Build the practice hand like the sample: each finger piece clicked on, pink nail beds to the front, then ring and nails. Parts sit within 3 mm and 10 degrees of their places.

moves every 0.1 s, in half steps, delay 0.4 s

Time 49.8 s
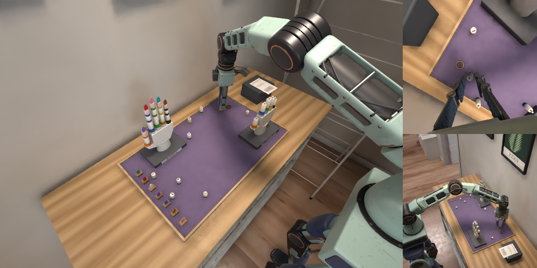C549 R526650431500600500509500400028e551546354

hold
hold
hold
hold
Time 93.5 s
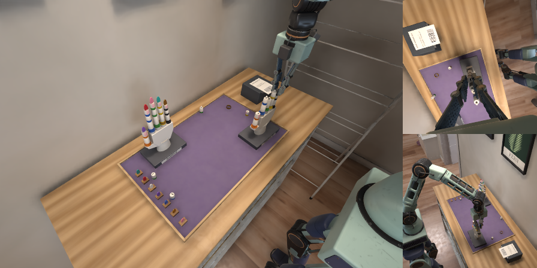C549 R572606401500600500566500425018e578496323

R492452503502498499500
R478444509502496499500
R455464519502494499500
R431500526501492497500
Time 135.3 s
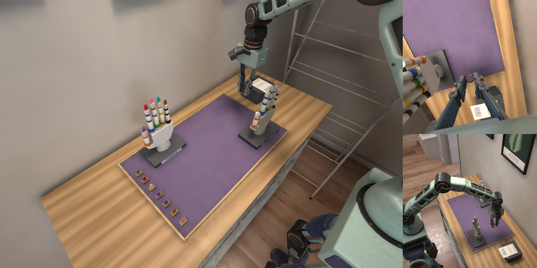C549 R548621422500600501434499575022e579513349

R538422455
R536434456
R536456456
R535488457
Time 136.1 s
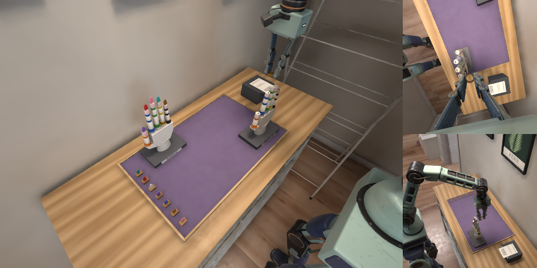C549 R564589402500600501434499575022e594492323

hold
hold
hold
R501508502
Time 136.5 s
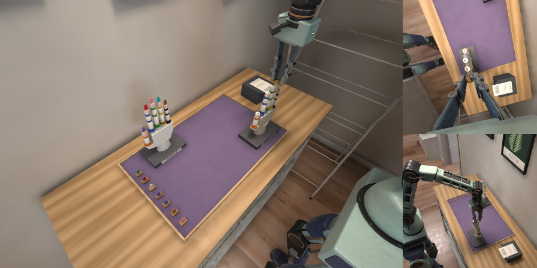C549 R568593397500600500434500575022e595490320

R501516502
R500522500
R500524500
R500532500
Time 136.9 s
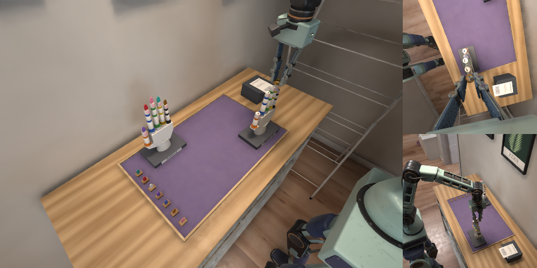C549 R567593397500600500434500575022e595490321

R500538500
R500540500
R500540500
R500540500
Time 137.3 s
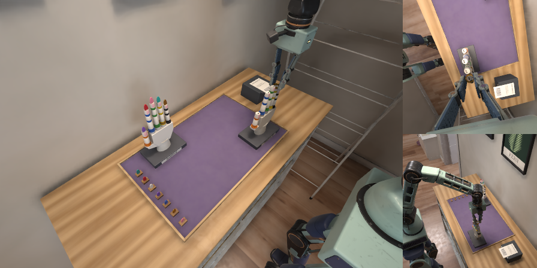C549 R568599397500600500434500575022e595491322

R500540500500500500500
R500540500
R500540500
R500534500
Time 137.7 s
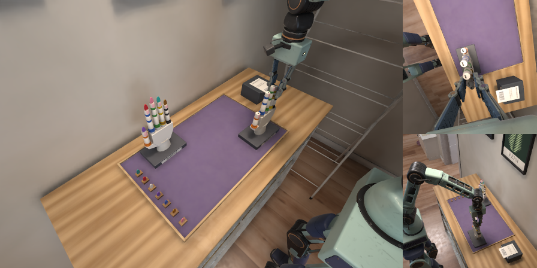C549 R568608397501600500434500575022e593493326

R500526500
R500516500
R500512500
hold
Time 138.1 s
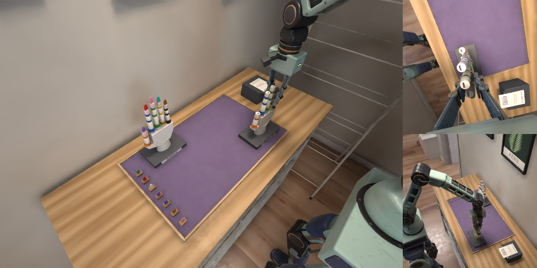C549 R568616397501600500434501575022e591495330

hold
hold
R500500500500500500511
hold
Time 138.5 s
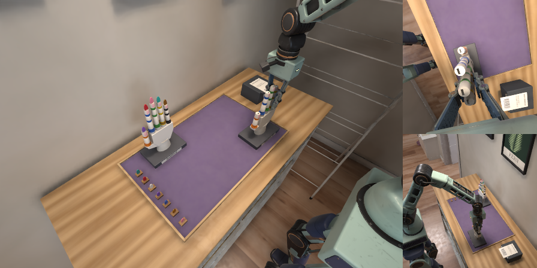C549 R568620397501600500434500575022e591496332

hold
hold
R500490500
R500470500
R500440500
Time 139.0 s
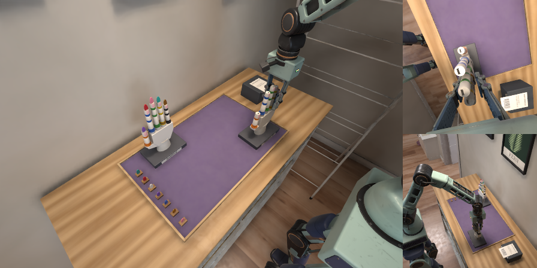C549 R568620398501600500434500575033e591496332

R499412498
R499396498
R499398498
R489414493
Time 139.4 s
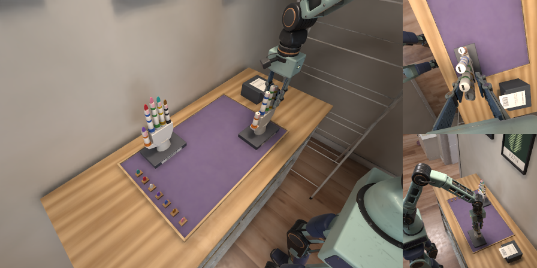C549 R568615397501600500434500575033e591495330

R473446479497498499500
R452474464
R432500451
R419520442500498500500
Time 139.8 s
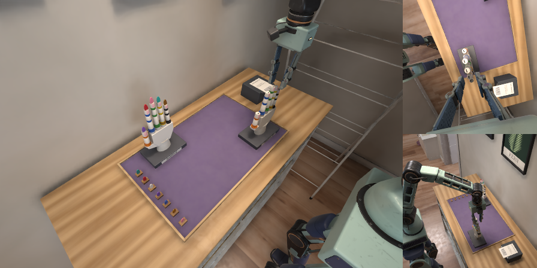C549 R567594397500600501434500575033e595491321

R418536440
R419544442
R421546441
R420546439501498502482
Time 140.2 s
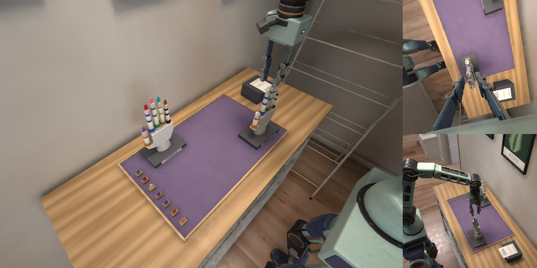C549 R555589388501600500433501574033e594489317

R420546439e460510499
R421546441
R420546444498498501500
R422546443
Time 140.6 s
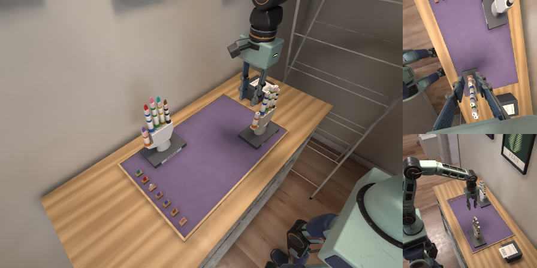C549 R537599376501600500432501574033e589490316

R421546441
R421544441
R421544441501498502500
R418546440
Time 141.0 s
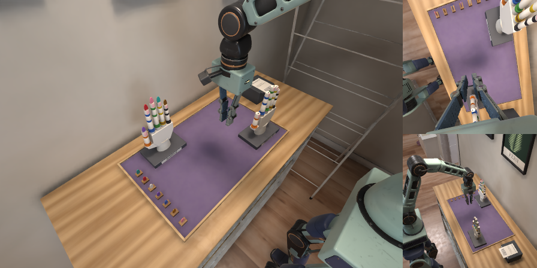C549 R520609363501600500431501573015e580493316

R421546441
R422546443
R420546444499498503500
R422546443
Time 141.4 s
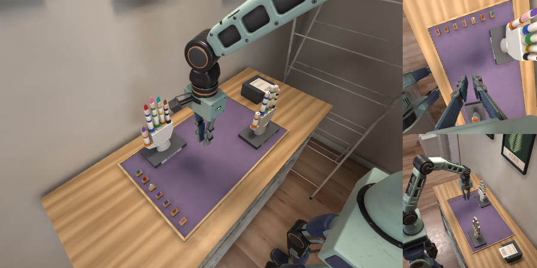C549 R502619350501600500431500572015e568498317

R421548441
R422552443501498502500
R431556449
R451554462
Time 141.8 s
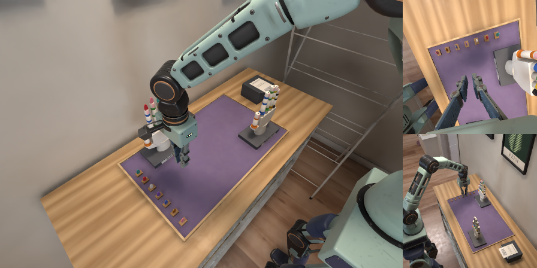C549 R484629337501600500430500571015e554507316

R475546483
R492530495
R499512503
R501502502
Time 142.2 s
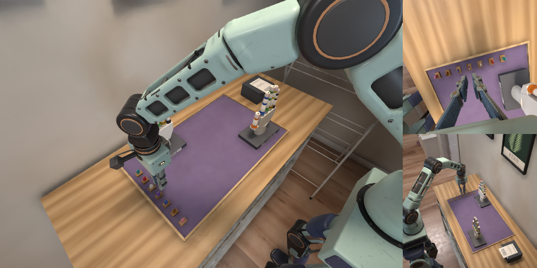C549 R468641325501600501429500571015e540520312

hold
hold
R502512499
R502524499
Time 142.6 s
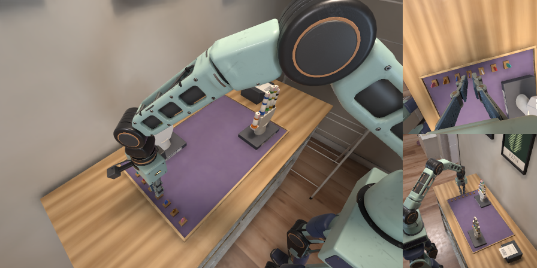C549 R466647324500600501429499571015e536525312

R500528500
R500522500
R500514500
R500510500
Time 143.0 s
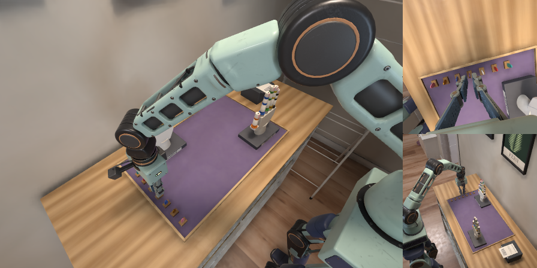C549 R466649324500600501429499571015e536525312

hold
hold
R500498500500500500485
hold
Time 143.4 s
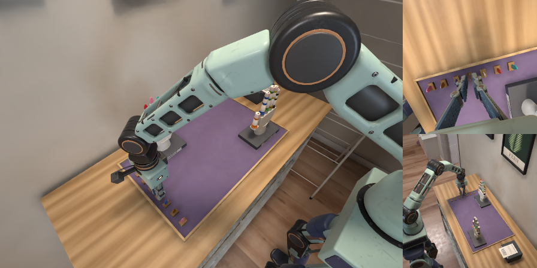C549 R466653324500600501429499571015e534528312

hold
hold
hold
hold
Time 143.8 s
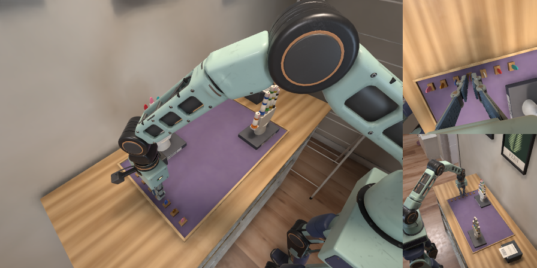C549 R466653324500600501429499571009e534528312

hold
hold
R500480500
R504458502
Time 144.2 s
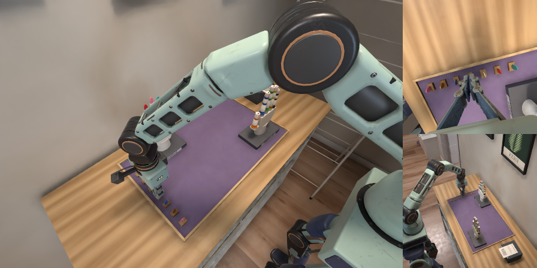C549 R466653324500600501429499571001e534528312

R521438515e528458496
R541430528
R559432541499502498500
R571442550
R579450555
